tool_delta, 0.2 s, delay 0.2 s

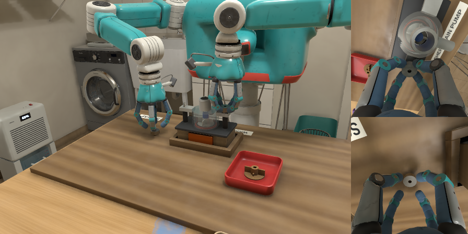R -85 333 762, -1 100 0, 1 0 -100, 36, tips 0 -24 123, 25 0 123, 0 25 123, -25 0 123. L 107 256 667, -4 100 3, -55 -5 83, 19, tips 0 16 122, 16 0 122, 0 -16 122, -16 0 122. Base. Camera 383, -3 38 92, 100 7 0

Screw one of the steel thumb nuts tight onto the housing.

R501500519500500500499i500500500m500500501r500500500 L501500500500501604485t500482490i475500484m500526484r526500484 B500500500
